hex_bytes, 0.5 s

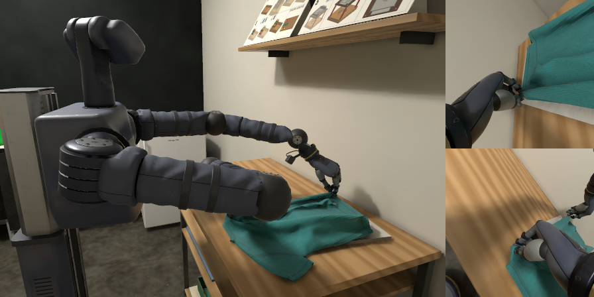R 27 470 886, 2 100 1, 68 -2 73, 0, tips 14 43 125, 22 52 126, 1 51 125, -13 47 122, -28 50 109. L 385 420 971, 24 95 20, -75 5 66, 0, tips 16 -54 122, 20 -67 126, 5 -39 121, -13 -49 122, -28 -51 109. Base. Camera 1300, 0 26 97, 100 1 0

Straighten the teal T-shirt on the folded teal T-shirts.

7F37FD81C800800800B8C7D559F8CD8159A78637FB9298388008BB7FE8078BB7FE804800814800800800B8A7CFA6A8BB80A70A84B7F86CE82F80174A7F780F74A7F8800800800
